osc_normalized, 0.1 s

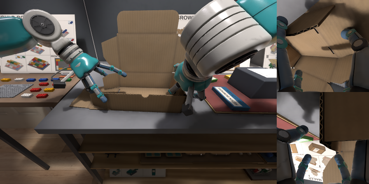R 448 -157 68, 66 -26 -70, 72 48 50, 72, tips 0 -42 123, 45 0 123, 0 43 123, -43 0 123. L 466 109 46, 2 -59 -81, -14 80 -59, 111, tips 0 50 126, 78 0 121, 0 -74 123, -74 0 122. Base. Head 0 36. Camera 162 0 240, 81 0 -58, 0 -100 0

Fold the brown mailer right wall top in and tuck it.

[0.000, 0.000, -0.009, 0.000, 0.000, 0.000, -0.14, 0.000, 0.000, 0.000, -0.007, 0.000, -0.001, 0.000, 0.000, 0.000, 0.000, 0.000, 0.000, 0.000, 0.000, 0.000, 0.000, 0.000, 0.000, -1.00, 0.000, 0.000, 0.000, 0.000, 0.000, 0.000, 0.000, 0.000, 0.000, 0.000, 0.000, 0.000, 0.000, 0.000, 0.000, 0.000, 0.000]
